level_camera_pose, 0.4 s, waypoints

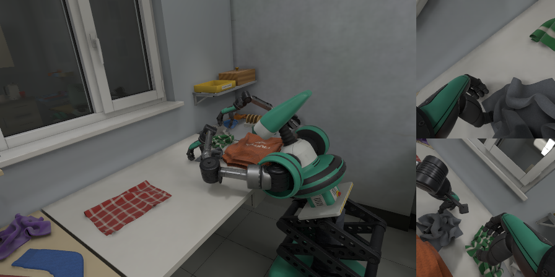R 61 485 1532, -19 98 6, -94 -20 27, 43, tips 14 18 124, 21 76 125, 4 76 125, -13 77 122, -28 78 109. L -126 646 1420, -3 100 0, 90 3 -44, 43, tips 14 -18 124, 21 -75 126, 4 -75 126, -12 -76 122, -28 -78 110. Base. Camera 1442, -3 35 94, 100 9 0
R515621633481598506406480527043t500500500i500500500m500500500r500500500l500500500 L469661605497600500590503456043t500500500i500500500m500500500r500500500l500500500 B500500500

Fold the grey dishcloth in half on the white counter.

Ri500499500l500499500 L469663605497600500590503456041t501498500i500501500r500502500l500502500
